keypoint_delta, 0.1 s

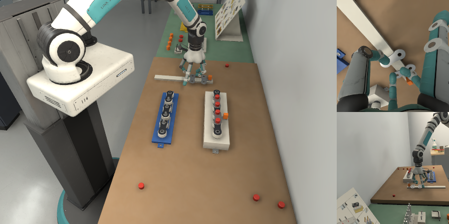R 127 725 1054, 0 100 -1, 99 0 -13, 34, tips 0 -25 132, 111 -36 131, 15 20 133, -14 20 133, -112 -37 130. Base. Camera 1620, 0 69 72, 100 0 0

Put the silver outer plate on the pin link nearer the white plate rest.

R501510499499500501499500501t500501500i503499497m500500500r500499500l500500500 B500500500
